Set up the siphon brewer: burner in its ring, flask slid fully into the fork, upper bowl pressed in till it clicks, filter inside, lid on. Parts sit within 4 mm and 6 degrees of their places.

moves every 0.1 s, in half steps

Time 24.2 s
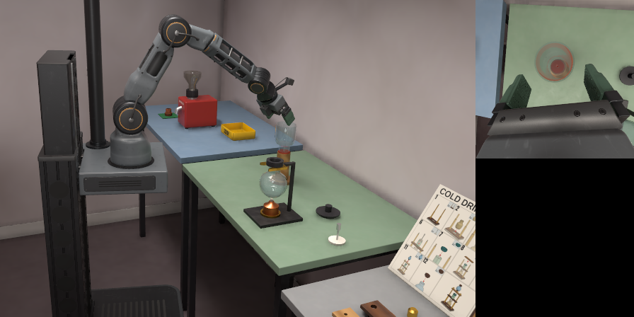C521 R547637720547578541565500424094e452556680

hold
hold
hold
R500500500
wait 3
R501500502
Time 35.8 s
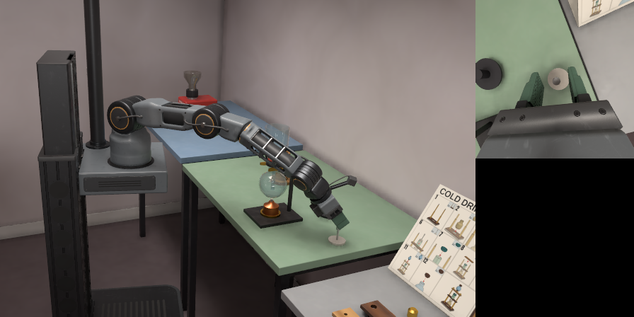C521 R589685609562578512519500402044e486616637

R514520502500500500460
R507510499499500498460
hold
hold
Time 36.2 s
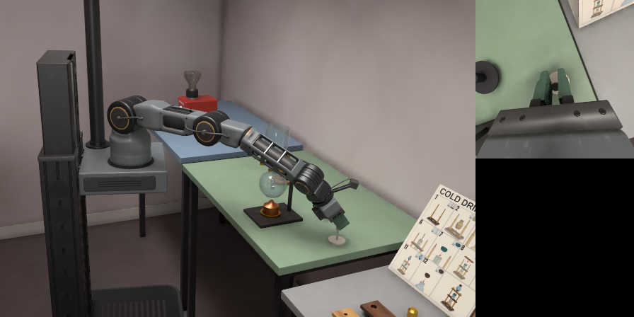C521 R591687609562577512519500402013e486622637

hold
hold
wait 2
R498480501
R495454504
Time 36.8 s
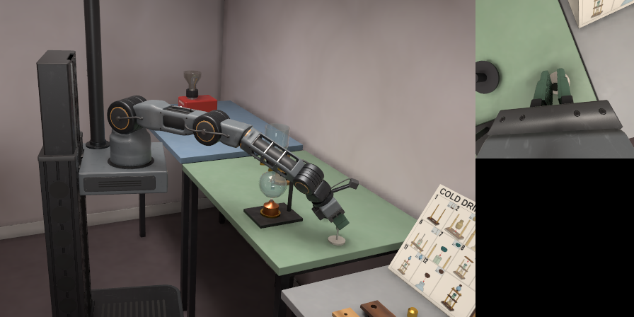C521 R590686609562577512519500402013e486621637

R488420507
R477404513
R469392519
R464392523501500502500
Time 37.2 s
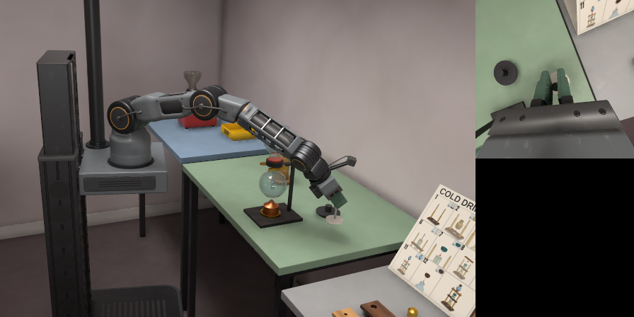C521 R586667611563577512519499402013e483599639

R463392524
R461394525
R462394527
R464394525
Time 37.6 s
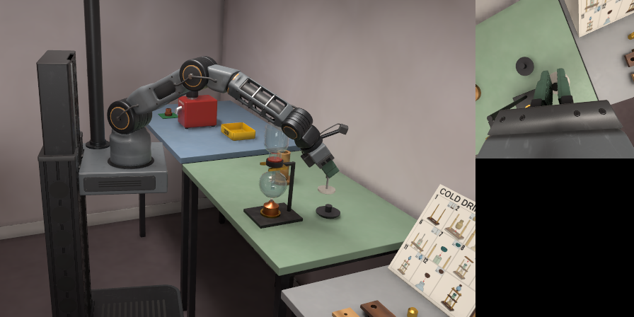C521 R578644616562577512519500402013e474579644

R464392528500502500500
R464394528
R460394531
R456398531
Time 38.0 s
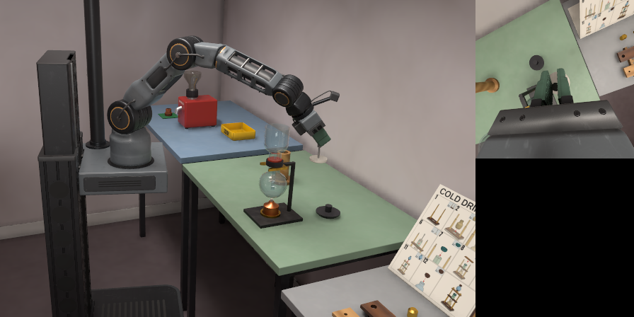C521 R571622622563577511518500402013e463566650

R449404539
R443412547
R432430555
R424450562
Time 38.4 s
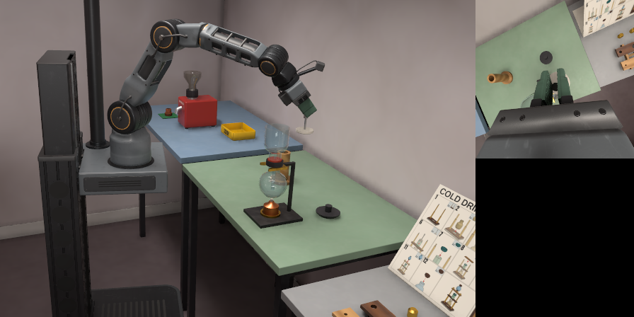C521 R558603631563577511518500402013e449555657

R419474565
R422496563
R441512548
R466518529
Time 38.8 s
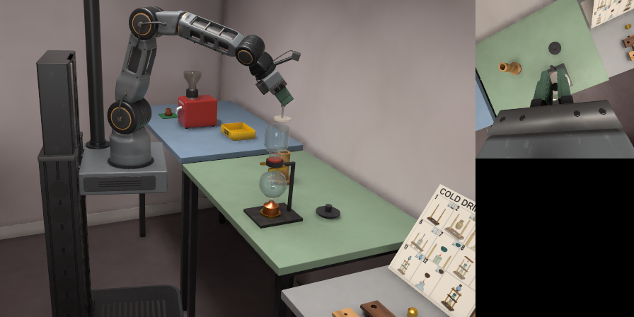C521 R543601644563577511518500402013e432548665

R487514513
R495506504
hold
hold
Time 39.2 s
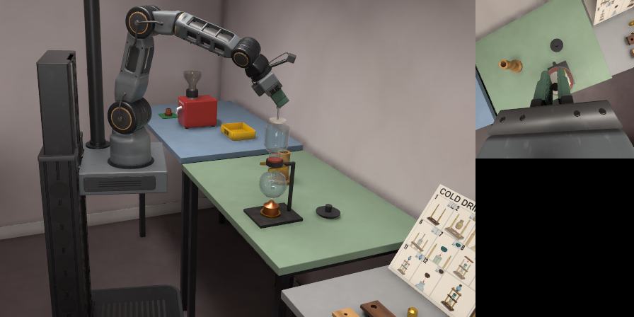C521 R541603645562577512518500402013e430548666

R502500499
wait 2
R502518499
R502540499
R502558499
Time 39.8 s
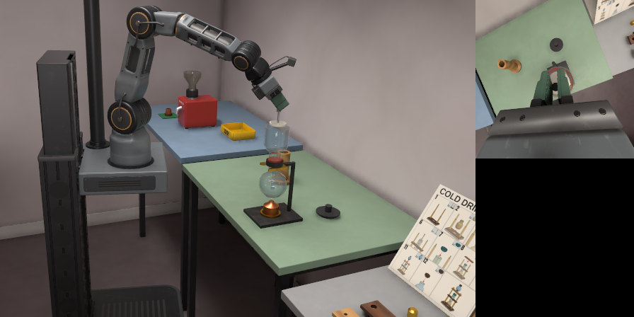C521 R541607645562577511518500402013e431548666

R500564500
R500564500
R500554500
R500544500
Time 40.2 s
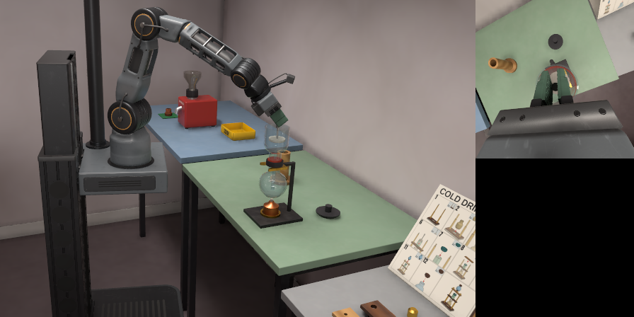C521 R541618645562577511518500402013e435549664

R500534500
R500526500
R498520501
hold
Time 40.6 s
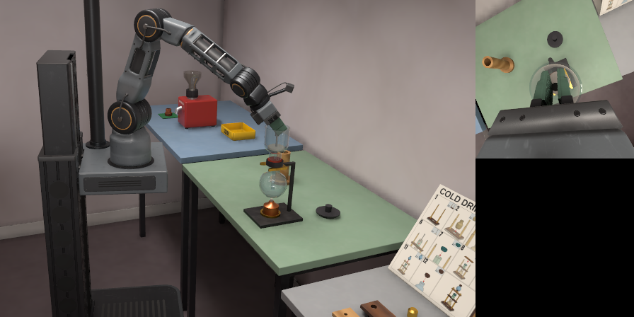C521 R541626645562577511518500402013e437550664

R500502500
hold
hold
R500500500500498500510
R500500500500498500507
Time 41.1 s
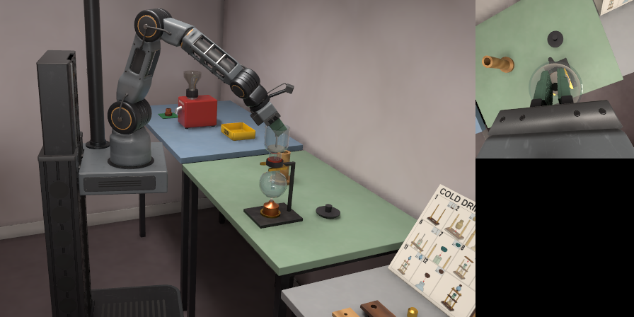C521 R541626645562577512519500402013e437550664

hold
hold
R500488500
R500468500
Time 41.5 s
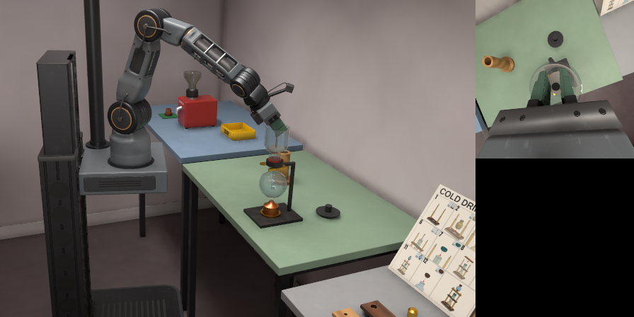C521 R541624645562577512519500402019e437550664

R503450500500502497500
R507444502501504492500
R521446514499506483533
R542448531500506474500
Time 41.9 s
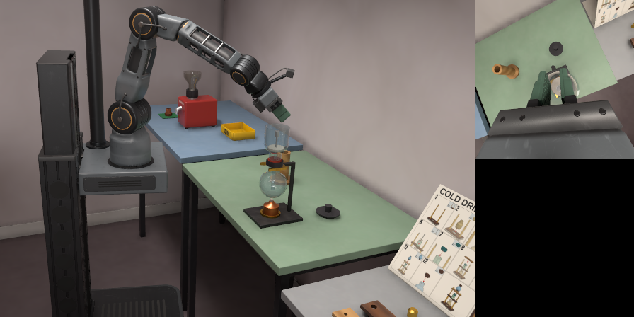C521 R543614646567573510516499401019e433548665

R562464551504508472500
R577486564506510472500
R583514568507514477500
R580542564508518484500
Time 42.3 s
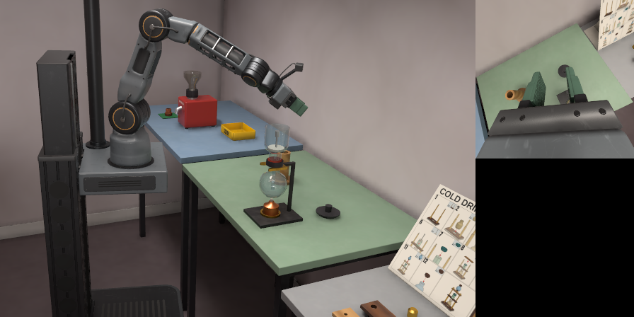C521 R560612660581558506507501400043e440550667

R564556549507518492500
R544554531505516496500
R532546518504514499500
R525546513503514500500
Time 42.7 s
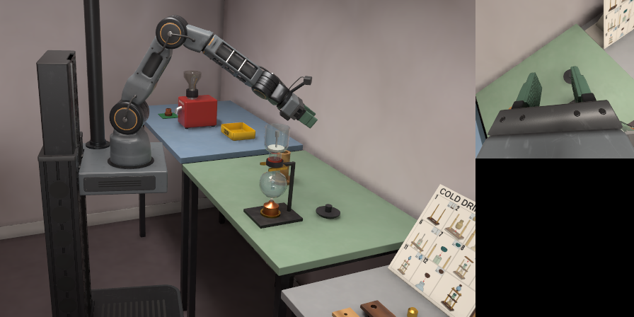C521 R569623666583556498495504400052e451555669

R527556509502518503500
R532578506501526507500
R534600499501532512500
R532614496501534514500
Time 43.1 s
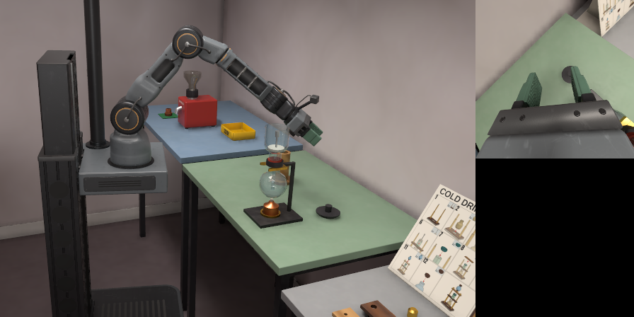C521 R575641667577561483476504403053e463562672

R527614489501536514500
R523612484501536514500
R521610481501536514500
R518610481504534515500
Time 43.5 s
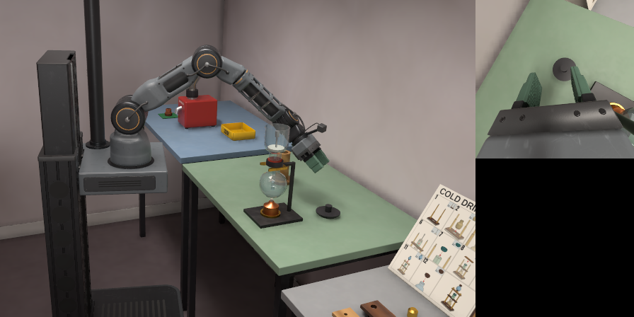C521 R580665663563569465451500413053e478578675

R518608478505534514500
R519600472506534511500
R522584473506528508500
R520560477505518504500
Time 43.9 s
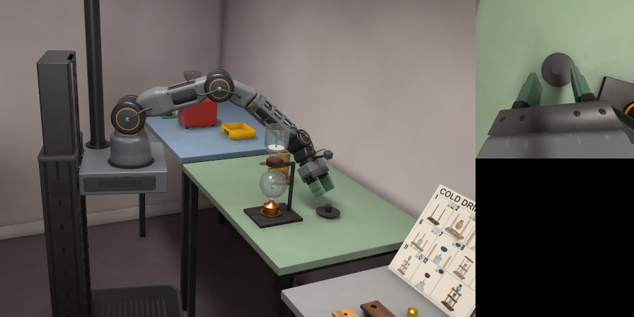C521 R584685658548575456433499426052e489597676

R515534483
R507514492
hold
R500500500500500500500
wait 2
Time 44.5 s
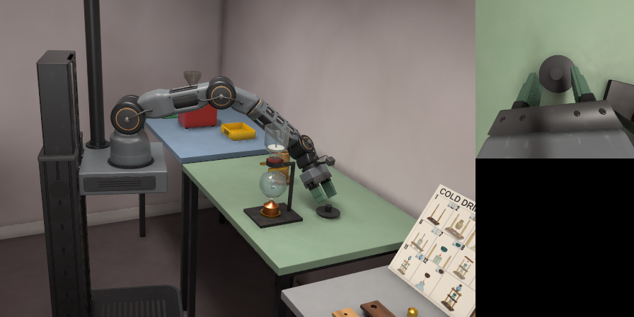C521 R586688657548576455432500427052e491603675

R505508494
R511518489
R513526485
R513526485502500499460
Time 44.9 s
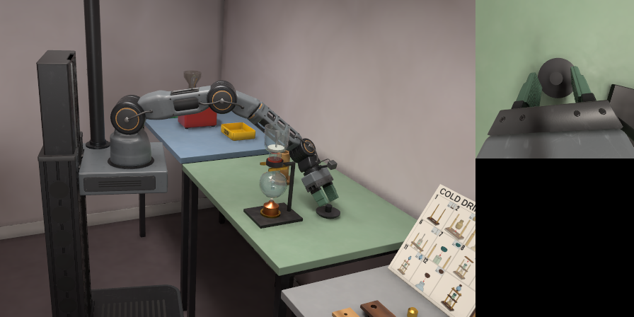C521 R587691655548576455432500427052e492607674

R513522487500500497460
R511516491499500498460
R506510495
hold
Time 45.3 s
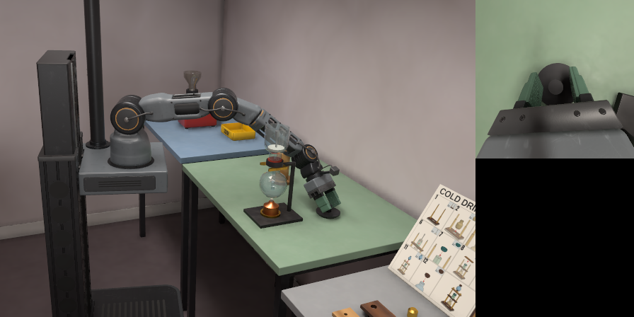C521 R590695653548575455432500427044e493613673

R500500500500500500460
R500500500500500500465
hold
hold
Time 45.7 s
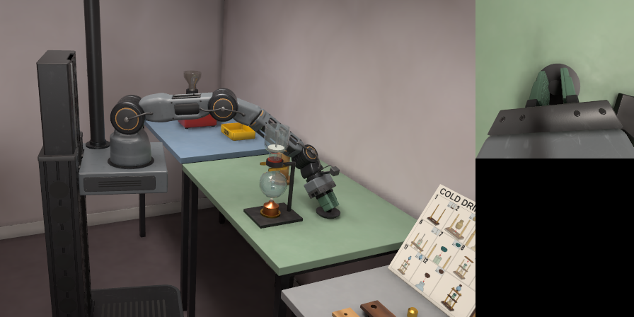C521 R590695653548575455432500427022e493613673

hold
hold
R497478502
R494454505
R480426513500498500500
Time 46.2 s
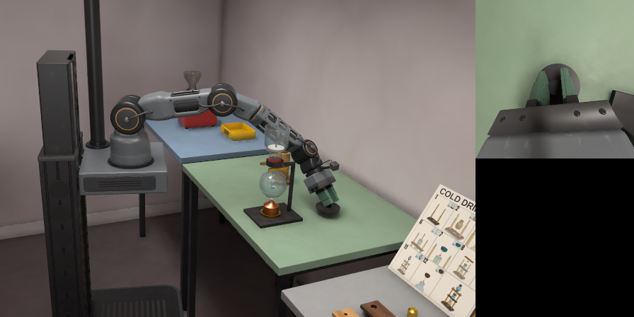C521 R589691653548575455432500427022e492608673

R464414523501496502500
R452406532500496500500
R444406536500496500500
R440408534500494500500
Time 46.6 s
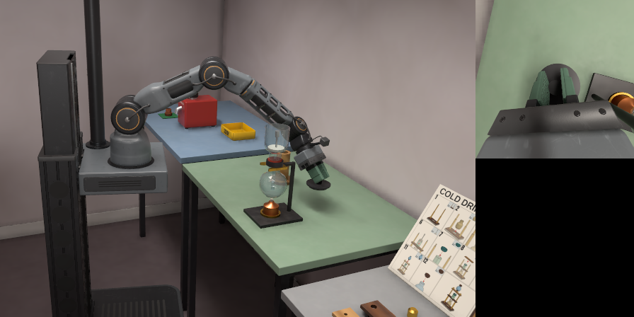C521 R580672659550575457434500425022e484587675

R439408532501494502500
R439410529500496503500
R438410528498496501500
R435410527500494500500
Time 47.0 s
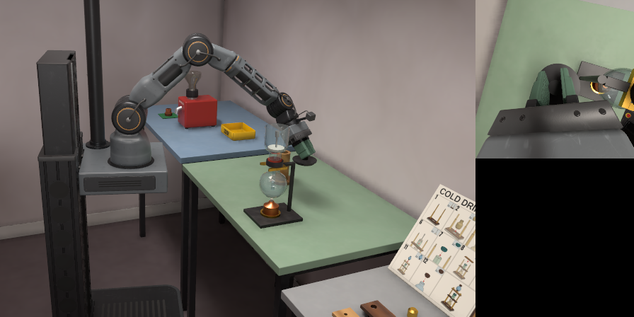C521 R567653665551575459437500422022e470569677

R433408524500494500500
R431408518501494502500
R430412514500494503500
R428412508498494501500
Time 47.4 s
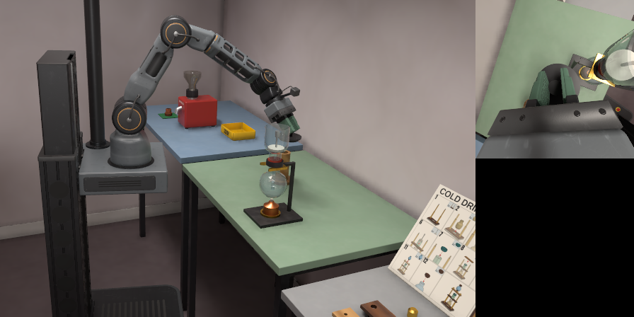C521 R551631670553575462442500419022e452555677

R426414502500494500500
R424418493500494500500
R423420482500494500500
R424432460
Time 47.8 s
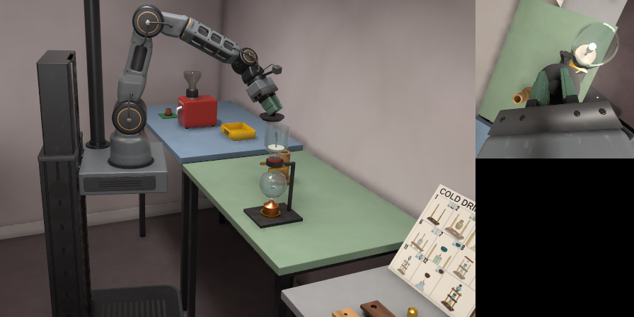C521 R535614667556575464445501416022e431548673

R435450439500496503500
R465474419500494503500
R495494412
R519504433500498500500
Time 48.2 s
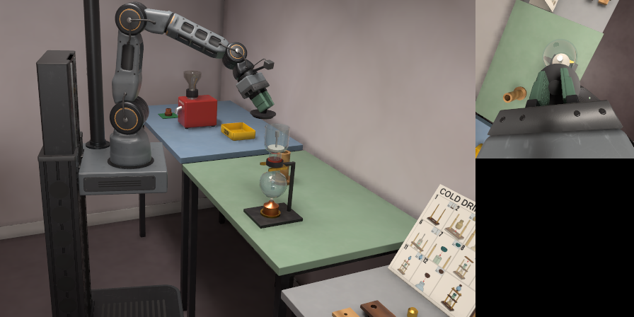C521 R529610651556576466448500415022e420546671

R527504459
R518500484
hold
R500498500499500498500
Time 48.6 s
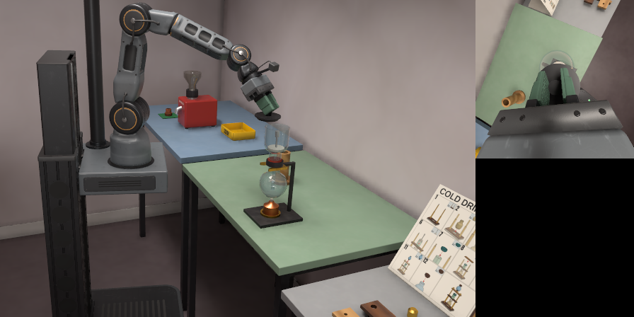C521 R532610648556576466448500415022e423546670

R500500500
hold
hold
hold
R511502494
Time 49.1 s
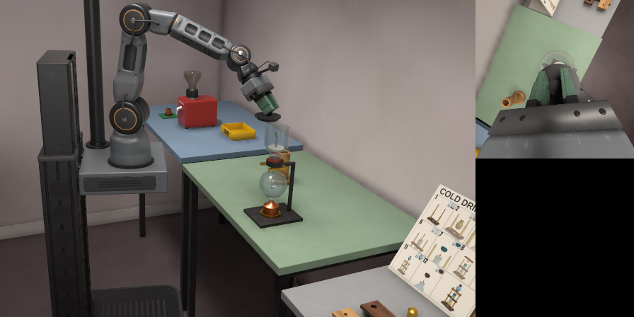C521 R532610648556575466448500414022e423546670

R522504486
R530508480498500501500
R530508480
R525510486
